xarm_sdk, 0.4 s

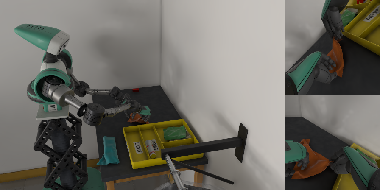R 544 -88 74, -3 33 -94, 96 26 6, 0, tips 16 49 122, 22 58 127, 5 43 124, -13 47 122, -28 49 109. L 472 4 34, -1 1 -100, -99 14 1, 13, tips 14 -33 124, 23 -62 127, 3 -60 126, -13 -63 122, -28 -63 110. Base. Camera 246 -1619 1069, 17 87 -47, 98 -20 -3
right.set_servo_cartesian([544.3, -88.4, 73.6, 176.4, -19.3, 106.0])
right.set_gripper_position(0)
right.move_thumb(15.8, 49.2, 122.1)
right.move_index(22.4, 58.1, 126.5)
right.move_middle(4.8, 43.2, 123.7)
right.move_ring(-12.6, 47.3, 122.0)
right.move_little(-28.0, 49.0, 109.3)
left.set_servo_cartesian([472.4, 4.0, 33.7, 179.2, 0.3, -98.1])
left.set_gripper_position(117)
left.move_thumb(13.9, -32.7, 124.1)
left.move_index(22.5, -62.2, 126.9)
left.move_middle(2.7, -59.6, 125.9)
left.move_ring(-13.0, -63.0, 122.5)
left.move_little(-28.1, -63.3, 109.6)
base.move(0.0, 0.0, 0.0)

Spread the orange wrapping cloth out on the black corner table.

right.move_thumb(16.0, 54.4, 119.9)
right.move_index(20.9, 48.7, 123.4)
right.move_middle(4.9, 42.8, 123.5)
right.move_ring(-12.6, 47.8, 122.0)
right.move_little(-27.9, 49.3, 109.3)
left.set_servo_cartesian([473.5, -6.7, 32.4, 179.6, 0.0, -105.9])
left.set_gripper_position(323)
left.move_thumb(14.7, -21.4, 124.2)
left.move_index(21.7, -72.3, 126.3)
left.move_middle(3.4, -72.3, 126.0)
left.move_ring(-12.4, -71.6, 121.5)
left.move_little(-27.1, -74.2, 109.7)
base.move(-0.1, 0.1, 0.0)
